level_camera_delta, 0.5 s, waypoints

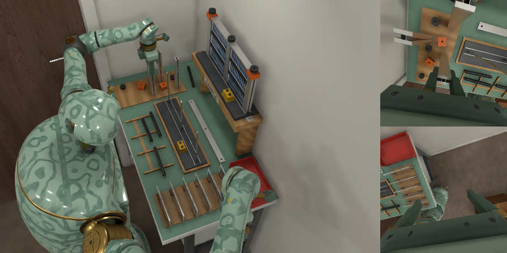R 131 992 433, 1 100 0, 32 0 -95, 110. L -165 1100 1177, -1 100 0, 36 0 -93, 26. Base. Camera 1259, 1 79 61, 100 -1 0

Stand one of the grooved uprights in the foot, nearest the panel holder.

L501447498500500500492 B500500500
